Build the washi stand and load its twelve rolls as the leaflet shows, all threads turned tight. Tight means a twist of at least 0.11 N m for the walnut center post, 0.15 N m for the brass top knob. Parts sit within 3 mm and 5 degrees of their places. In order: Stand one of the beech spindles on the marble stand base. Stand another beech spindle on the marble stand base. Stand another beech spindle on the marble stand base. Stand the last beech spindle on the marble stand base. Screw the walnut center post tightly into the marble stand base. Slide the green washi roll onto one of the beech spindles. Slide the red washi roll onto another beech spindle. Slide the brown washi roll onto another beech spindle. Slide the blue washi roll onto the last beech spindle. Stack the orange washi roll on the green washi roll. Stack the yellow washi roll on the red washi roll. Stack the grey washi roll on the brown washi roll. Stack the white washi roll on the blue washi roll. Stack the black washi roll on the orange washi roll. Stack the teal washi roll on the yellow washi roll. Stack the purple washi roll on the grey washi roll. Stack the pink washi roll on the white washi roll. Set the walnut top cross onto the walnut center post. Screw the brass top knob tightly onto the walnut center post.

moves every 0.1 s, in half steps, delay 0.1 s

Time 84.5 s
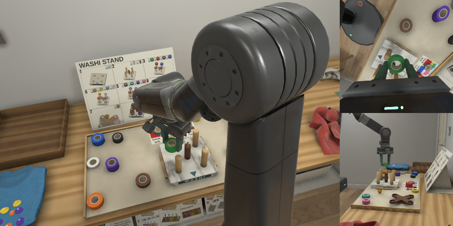C542 R499644368499600500420499560046e522525302

R519514477499494498500
R507506494
hold
R500500500
hold
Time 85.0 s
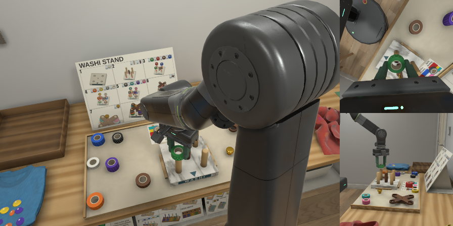C542 R501646366500600500418500558046e523525301

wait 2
R500514500
R501530502
R502548501
R502560499
R499574498
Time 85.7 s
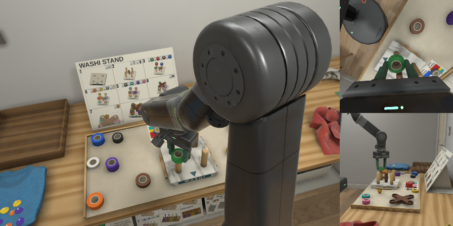C542 R502654366500600500419500558046e519528307

R499578498
R500562500
R502538499
R501516498
R501504498
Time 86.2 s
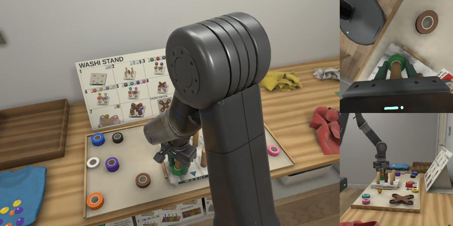C542 R501670366500600500418500558046e513533317

hold
hold
R501502498500500500510
hold
hold
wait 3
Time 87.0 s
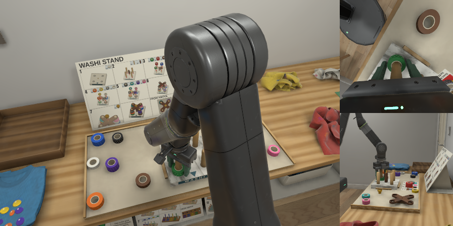C542 R501670366500600500418500558056e513533317

R500490500
R502476499
R501452498
R500424500
R501410512500498500500
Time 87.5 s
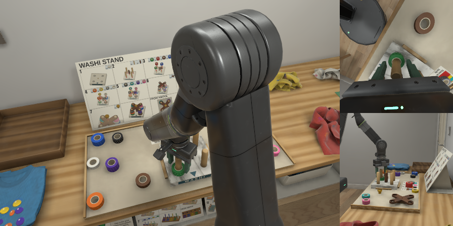C542 R501660366500600500418500558056e517529310

R501412535500494500500
R501432566500486500508
R498460596500478500500
R498490612500474500500
R499512616500472500500
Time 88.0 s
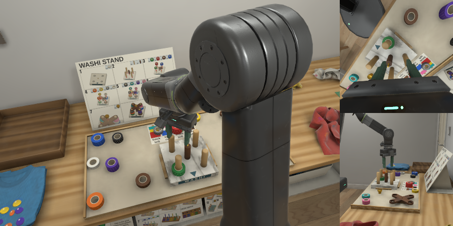C542 R501645386500600500411500545064e519531315

R500528612500470500500
R499540608500472500500
R499552599502476499500
R498564589502478499500
R499564566502484501500
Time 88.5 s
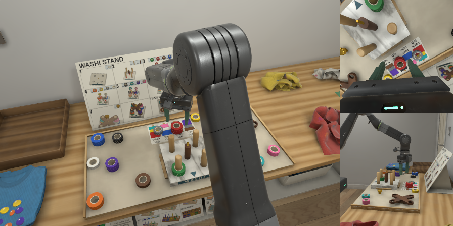C542 R501658415500600499402500522064e513547339

R500558539
R500538516502498499500
R501518504
hold
hold
